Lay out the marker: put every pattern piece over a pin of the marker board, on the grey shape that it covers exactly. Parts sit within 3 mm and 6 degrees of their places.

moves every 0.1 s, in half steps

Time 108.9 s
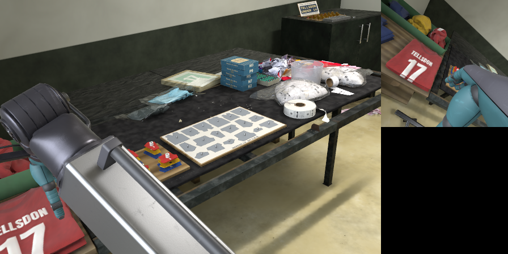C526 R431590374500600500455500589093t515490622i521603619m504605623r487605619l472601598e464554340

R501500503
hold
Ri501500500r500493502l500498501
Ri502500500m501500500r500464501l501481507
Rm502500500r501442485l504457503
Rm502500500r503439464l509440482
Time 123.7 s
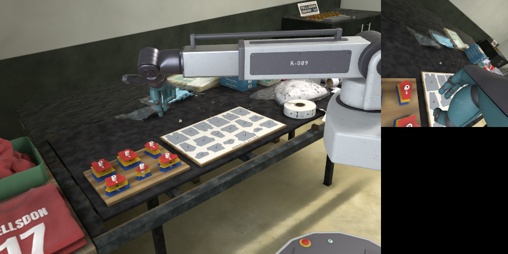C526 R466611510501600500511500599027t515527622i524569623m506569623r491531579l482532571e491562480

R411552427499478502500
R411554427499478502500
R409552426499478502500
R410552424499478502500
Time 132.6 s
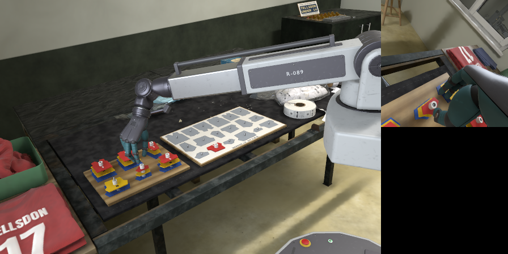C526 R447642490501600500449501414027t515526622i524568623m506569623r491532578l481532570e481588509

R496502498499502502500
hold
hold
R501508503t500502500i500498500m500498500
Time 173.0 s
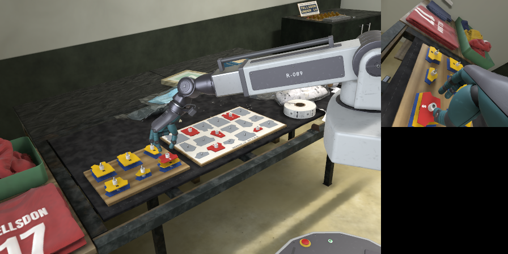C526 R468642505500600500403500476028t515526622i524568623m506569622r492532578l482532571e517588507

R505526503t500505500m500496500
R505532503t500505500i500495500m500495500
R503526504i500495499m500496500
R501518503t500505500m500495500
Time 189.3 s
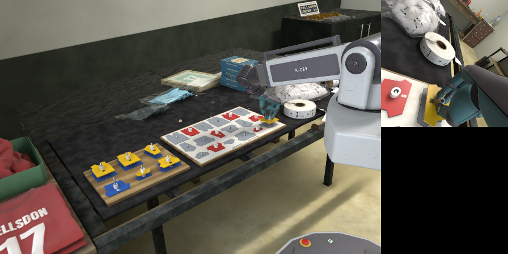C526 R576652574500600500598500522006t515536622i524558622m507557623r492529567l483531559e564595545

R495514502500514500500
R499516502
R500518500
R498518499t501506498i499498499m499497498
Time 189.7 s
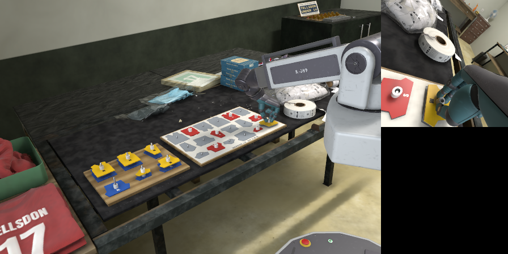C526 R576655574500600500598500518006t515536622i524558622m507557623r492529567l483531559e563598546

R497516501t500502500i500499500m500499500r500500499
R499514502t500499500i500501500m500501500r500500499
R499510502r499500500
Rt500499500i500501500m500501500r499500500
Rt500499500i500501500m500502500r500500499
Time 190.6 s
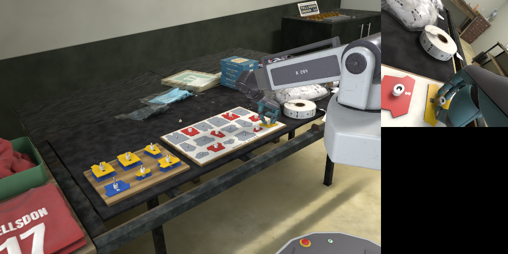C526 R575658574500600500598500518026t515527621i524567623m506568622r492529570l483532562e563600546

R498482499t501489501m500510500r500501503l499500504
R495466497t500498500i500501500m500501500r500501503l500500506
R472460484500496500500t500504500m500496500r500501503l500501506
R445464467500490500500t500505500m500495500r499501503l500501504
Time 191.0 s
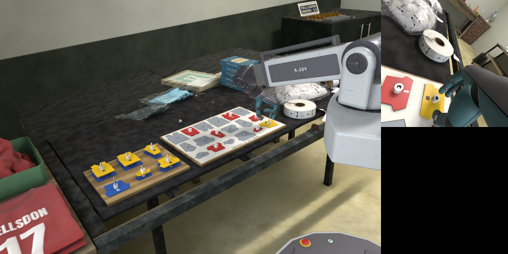C526 R571651571500600500598500520032t515524622i524569623m506571623r492530575l482531568e561595545

R419474448500484500500t500504500r499501503l500501502
R400482435500480500500m500498500r499501503l501501502
R390488430498480499500
R386492428498478499500r500500501
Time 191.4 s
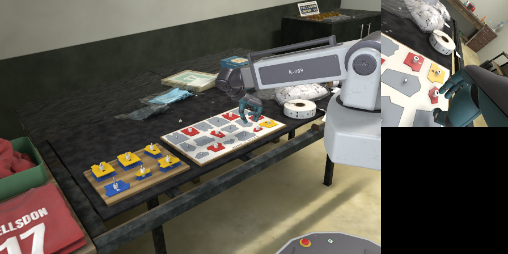C526 R550647557501600500594499534028t515526622i524569623m506569623r491531578l482532570e546591531

R386492428499478502500
R386490428499478502500
R386490428497478501500
R386492428497478501500
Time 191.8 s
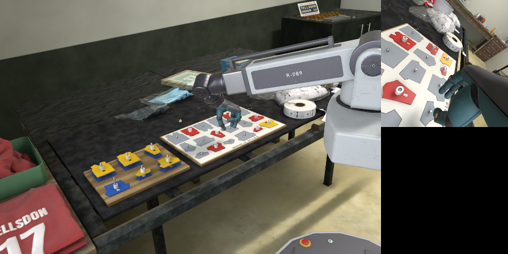C526 R526645541501600501587499549028t515526622i524569623m506568623r491531579l482532570e527590515

R386492428499478502500
R386490428499478502500
R386490428497478501500
R386492428497478501500
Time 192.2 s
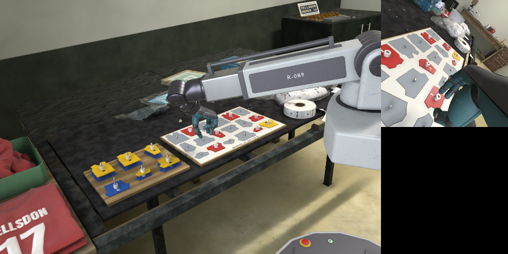C526 R502643525501600501578499562028t515526622i524569623m506568623r491531579l482532570e508588500

R385494430499478502500
R385494430499478502500
R386496428497478501500
R386498428497478501500
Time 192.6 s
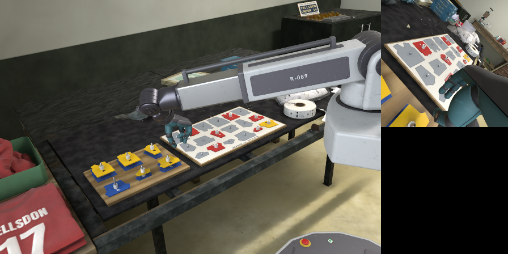C526 R477641509501600500567499574028t515526622i524569623m506568623r491531579l482532570e488588485

R385500430499478502500
R385502430499478502500
R398506436499480502500
R413510445499484502500
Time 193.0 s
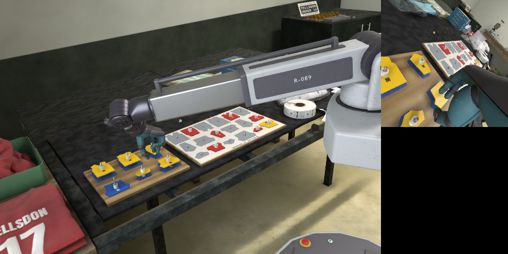C526 R454642493501600501555499584028t515526622i524569623m506568623r491531579l482532570e468588470

R439516464497488501500
R465518481
R485512495499498502500
hold
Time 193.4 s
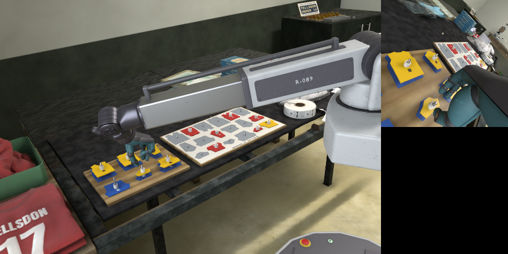C526 R448645489501600500552500586028t515526622i524569623m506568623r491531579l482532570e461591465

R501500503
hold
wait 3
R500498504
hold
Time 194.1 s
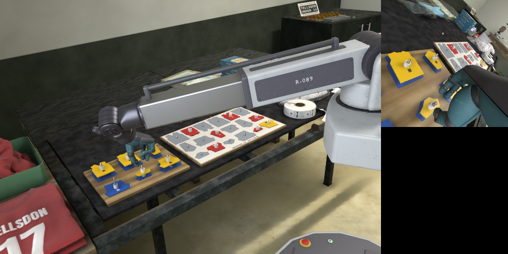C526 R448645489500600500552500586028t515526622i524569623m506568623r491531579l482532570e461591465

hold
hold
R499508502500502500500t500502500i500499500m500498500
R499520502500504500500t500504500i500497500m500496500
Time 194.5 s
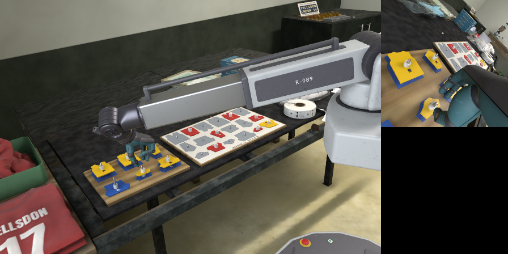C526 R448646490500600500552500585026t515527622i524568623m506567623r491531579l482532570e461592465

R499530502500506500500m500496500
R499534502500506500500t500504500m500496500
R499530502t500504500i500497500m500496500
R499520502m500496500
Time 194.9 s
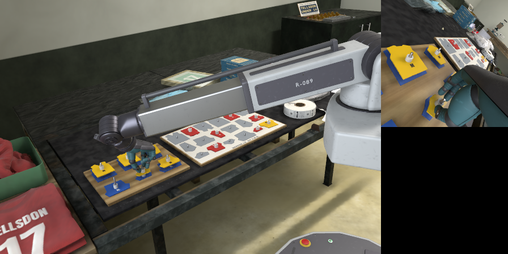C526 R447653490500600500555499583017t515532622i524565623m506562623r491531579l482532570e460597465

R500510500t500503500i500497500m500496500
Rt500503500i500497500m500496500
Rt500504500i500497500m500496500
Ri500497499m500496500
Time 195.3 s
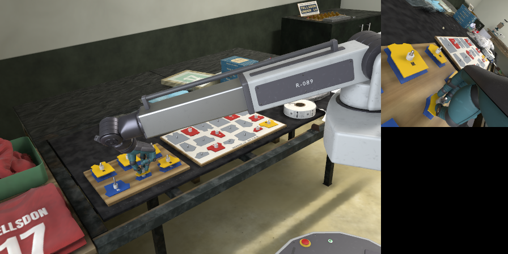C526 R447653489500600500555500583010t515535622i524561623m506558623r491531579l482532570e460599465

Rt500499500i500497499m500501500
R501500503m500501500
Ri500500501
hold
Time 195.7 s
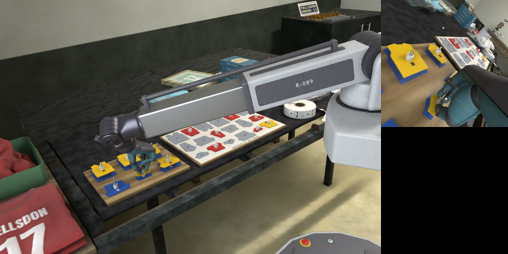C526 R447653490500600500555500583011t515534622i524560622m506559623r491531579l482532570e460599465

hold
Ri500498500
Ri500495499
hold
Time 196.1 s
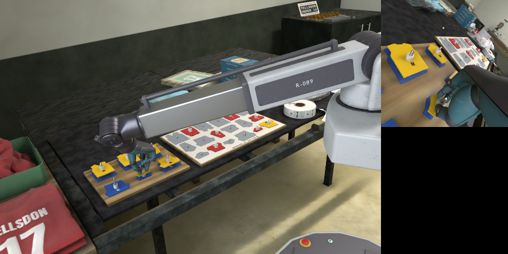C526 R447653490500600500555500583010t515534622i524559622m506559623r491531579l482532570e460599465

Ri500498499
R499498502t500506499i499499500m500497499r500500498l500500499
R499486502t500506498r500499496l501499497
R499468502l501499496
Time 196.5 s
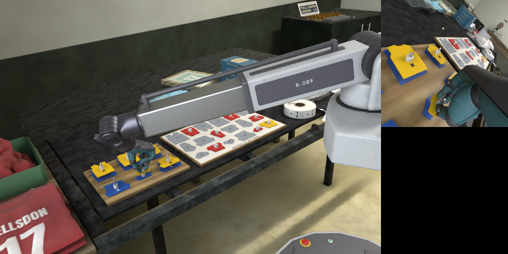C526 R447651490500600500555500583008t515535622i524558622m506558623r491531576l482532568e460598465

R501452503i500497499r500499496l501499496
R503444504500498500500r500499496l501500497
R511456514500480500500t501505499m500497499r500499496l501500497
R519472529500456500500r500499496
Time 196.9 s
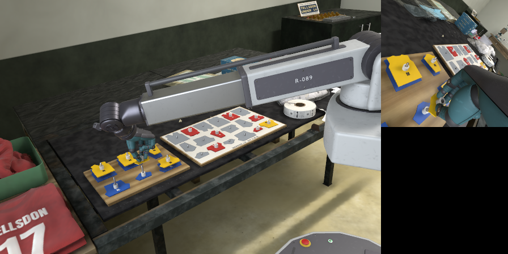C526 R449641492500600500546500589007t515535622i524557622m506557623r491530572l482531564e462589466

R532488544500434500500t501506499r500500496
R540494555500418500500t501507498i499497499r500500496l501500498
R547498560500410500500i499496499m500497498l501500498
R550500562499408502500r500499496l501500498
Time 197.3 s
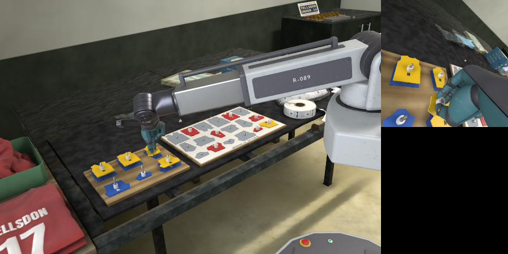C526 R458640503501600500487500599007t515536622i524557622m507557622r492529569l483531561e485586474

R557500562499408502500r500500496
R561498562499408502500l501500499
R568500561499408502500
R574502559499410502500
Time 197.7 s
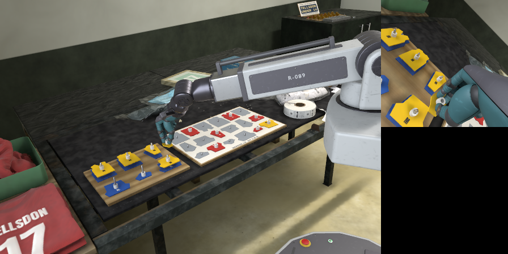C526 R471641516501600499427502568007t515536622i524557622m507557622r492529567l483531559e514585492

R574502558501414503500
R574504553501420503500
R578508550499422502500
R585512549498418499500
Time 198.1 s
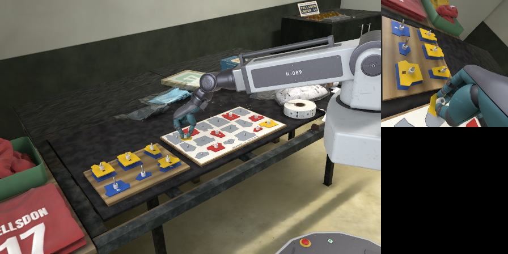C526 R488642526501600500401501514007t515536622i524557622m507557622r492529567l483531559e535586512

R590514548500414500500
R596516546499412502500
R600518541498412499500
R602520537498412499500
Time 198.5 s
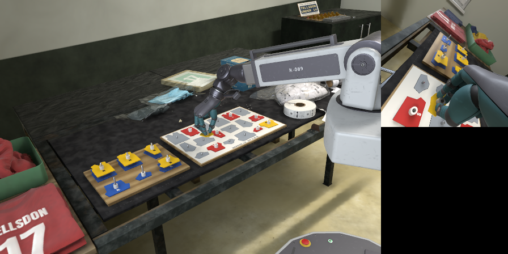C526 R509645536499600501413500451007t515536622i524557622m507557622r492529567l483531559e548589533

R597522533499418497500
R589524527499426497500
R568522519498442495500t501508497m499497499r500500497
R543520512498462495500
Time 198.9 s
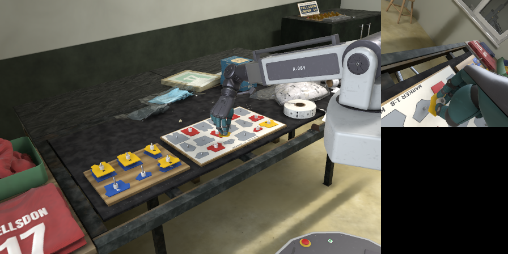C526 R526650541499600500446500416007t515536622i524557622m506557622r492529566l483531559e554593547

R523516507500480496500
R509510504499492497500t501506498r499500498
Rm500497499r499500499
Rr499500500l501500502
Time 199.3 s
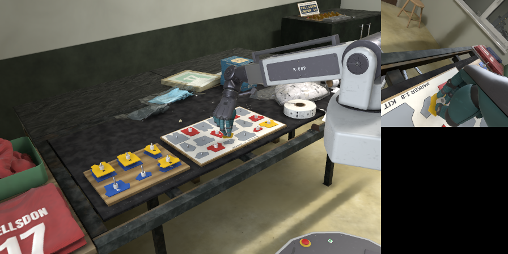C526 R528651541499600500451500413007t515536622i524557622m506557622r492529566l483531559e554595549

R498500499
hold
hold
R498500499
hold
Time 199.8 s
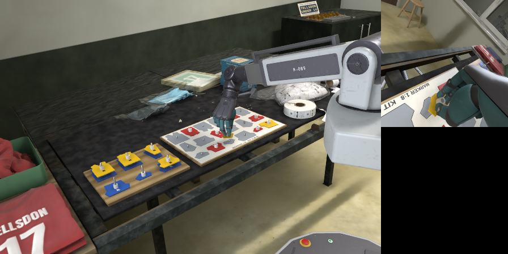C526 R528651541500600500451500413007t515536622i524557622m506557622r492529567l483531560e554595549

hold
hold
R502508501500506500500
R505516503500514500500
